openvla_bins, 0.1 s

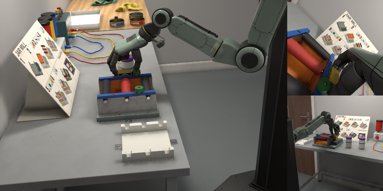R -75 -94 1409, -11 80 58, -99 -5 -12, 49, tips 19 20 149, 31 88 150, 9 88 150, -13 51 70. Base. Camera 646, -5 -89 -45

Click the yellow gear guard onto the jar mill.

128 128 128 128 128 128 75 128 127 128 128 129 129 128 128 128 128 128 128 128 128 128
